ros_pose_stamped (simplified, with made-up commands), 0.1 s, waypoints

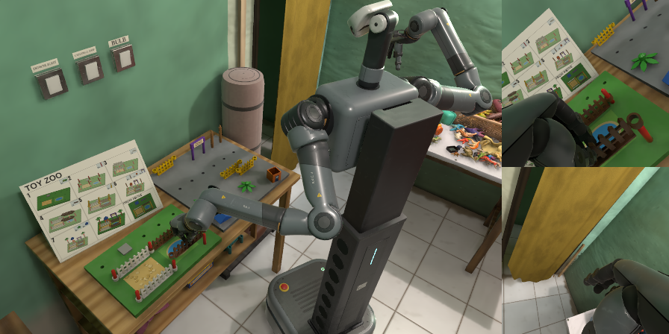R 360 -451 485, 0 -1 -100, 92 -39 0, 96, tips 17 -13 122, 29 106 123, 6 107 125, -18 107 121. L 140 570 126, -1 0 -100, -94 -33 1, 0, tips 17 -39 123, 24 -54 125, 6 -54 124, -13 -42 57. Base. Camera -659 782 1107, 67 -38 -64, -47 -88 3
right_pose: {position: {x: 0.3596, y: -0.4508, z: 0.4852}, orientation: {x: 0.833, y: 0.553, z: -0.002, w: 0.003}}
right_gripper: {position: 0.0960}
right_thumb: {thumb_x: 0.0169, thumb_y: -0.0127, thumb_z: 0.1219}
right_index: {index_x: 0.0291, index_y: 0.1060, index_z: 0.1235}
right_middle: {middle_x: 0.0056, middle_y: 0.1070, middle_z: 0.1246}
right_ring: {ring_x: -0.0180, ring_y: 0.1068, ring_z: 0.1211}
left_pose: {position: {x: 0.1404, y: 0.5705, z: 0.1257}, orientation: {x: 0.815, y: -0.579, z: -0.006, w: 0.004}}
left_gripper: {position: 0.0000}
left_thumb: {thumb_x: 0.0165, thumb_y: -0.0387, thumb_z: 0.1227}
left_index: {index_x: 0.0241, index_y: -0.0545, index_z: 0.1249}
left_middle: {middle_x: 0.0056, middle_y: -0.0537, middle_z: 0.1238}
left_ring: {ring_x: -0.0135, ring_y: -0.0423, ring_z: 0.0569}
base: {forward: 0.0000, left: 0.0000, turn_left: 0.000}

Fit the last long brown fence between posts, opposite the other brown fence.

right_pose: {position: {x: 0.3596, y: -0.4510, z: 0.4853}, orientation: {x: 0.830, y: 0.557, z: -0.001, w: 0.000}}
right_thumb: {thumb_x: 0.0168, thumb_y: -0.0127, thumb_z: 0.1219}
left_pose: {position: {x: 0.1406, y: 0.5702, z: 0.1261}, orientation: {x: 0.815, y: -0.579, z: -0.006, w: 0.004}}
left_thumb: {thumb_x: 0.0210, thumb_y: -0.0617, thumb_z: 0.1127}
left_index: {index_x: 0.0232, index_y: -0.0400, index_z: 0.1186}
left_middle: {middle_x: 0.0056, middle_y: -0.0448, middle_z: 0.1187}
left_ring: {ring_x: -0.0134, ring_y: -0.0428, ring_z: 0.0564}
base: {forward: 0.0004, left: 0.0001, turn_left: 0.000}
